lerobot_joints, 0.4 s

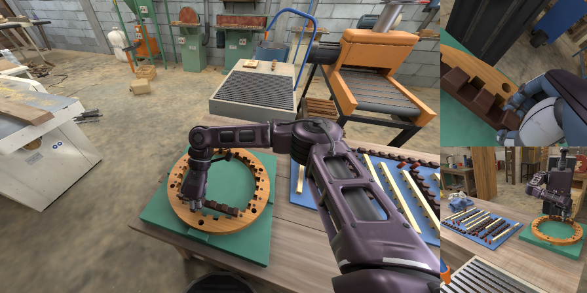R joints 89 11 -102 91 127 -78 -91, 354 62 80, -1 -3 -100, -96 28 0, 16, tips 13 24 104, 20 53 105, 5 53 105, -9 36 47, -18 35 43. Torso joints 591. Base. Camera 133 0 535, 71 1 -70, 2 -100 0
{"j1.pos": 89.3, "j2.pos": 11.0, "j3.pos": -101.9, "j4.pos": 90.7, "j5.pos": 127.1, "j6.pos": -78.2, "j7.pos": -91.1, "grip.pos": 20, "thumb_x.pos": 12.7, "thumb_y.pos": 24.2, "thumb_z.pos": 104.3, "index_x.pos": 20.2, "index_y.pos": 52.8, "index_z.pos": 105.1, "middle_x.pos": 4.6, "middle_y.pos": 52.6, "middle_z.pos": 104.9, "ring_x.pos": -8.8, "ring_y.pos": 35.8, "ring_z.pos": 47.1, "little_x.pos": -18.3, "little_y.pos": 34.9, "little_z.pos": 42.8, "t1.pos": 590.9, "forward.pos": 0.0, "left.pos": 0.0, "turn_left.pos": 0.0}

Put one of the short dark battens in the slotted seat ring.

{"j1.pos": 88.9, "j2.pos": 10.8, "j3.pos": -102.2, "j4.pos": 90.4, "j5.pos": 126.7, "j6.pos": -78.2, "j7.pos": -91.2, "grip.pos": 2, "thumb_x.pos": 12.6, "thumb_y.pos": 34.2, "thumb_z.pos": 101.3, "index_x.pos": 18.9, "index_y.pos": 47.9, "index_z.pos": 103.6, "middle_x.pos": 4.4, "middle_y.pos": 47.8, "middle_z.pos": 103.0, "ring_x.pos": -8.5, "ring_y.pos": 35.6, "ring_z.pos": 46.9, "little_x.pos": -18.0, "little_y.pos": 34.9, "little_z.pos": 42.8, "t1.pos": 590.9, "forward.pos": -0.1, "left.pos": -0.1, "turn_left.pos": 0.0}
